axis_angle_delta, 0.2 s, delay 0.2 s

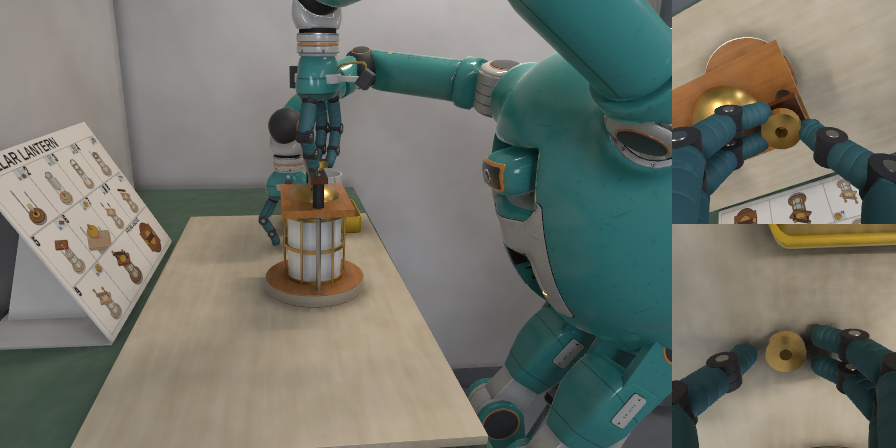R 525 -205 30, 0 -1 -100, -100 -1 0, 38, tips 0 -28 145, 12 27 146, -12 27 146. L 485 66 252, -1 0 -100, 46 89 -1, 19, tips 0 18 145, 12 -17 146, -12 -18 146. Base. Camera 549 830 403, -11 -94 -31, -99 11 1

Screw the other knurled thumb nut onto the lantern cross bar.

right position: 0.0 0.0 0.0; gripper: 2.7; thumb: 0.0 0.6 0.0; index: 0.0 -0.6 0.0; middle: 0.0 -0.6 0.0
left position: 0.0 0.0 0.1; gripper: 0.4; thumb: 0.0 -1.5 -0.6; index: 0.0 1.1 -0.4; middle: 0.0 1.1 -0.4
